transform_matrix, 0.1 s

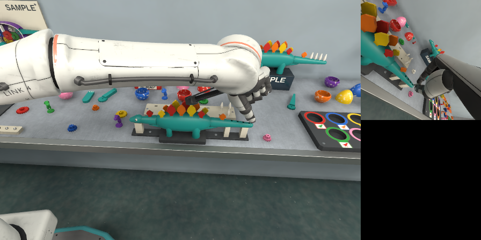R 284 -736 101, -3 -47 -88, 97 -23 9, 0, tips 22 53 177, 23 77 179, 9 64 89, -15 60 79, -31 59 73. Base. Camera -174 -465 491, 75 -10 -65, -12 -99 1
matrix: 0.243 0.970 -0.026 0.284 0.853 -0.227 -0.469 -0.736 -0.461 0.092 -0.883 0.101; gripper: 0.000; thumb: 0.022 0.053 0.177; index: 0.023 0.077 0.179; middle: 0.009 0.064 0.089; ring: -0.015 0.060 0.079; little: -0.031 0.059 0.073
base: 0.000 0.000 0.000

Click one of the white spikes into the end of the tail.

matrix: 0.237 0.971 -0.038 0.287 0.854 -0.226 -0.468 -0.735 -0.463 0.079 -0.883 0.099; thumb: 0.024 0.067 0.172; index: 0.026 0.061 0.172; ring: -0.014 0.060 0.079; little: -0.030 0.059 0.073
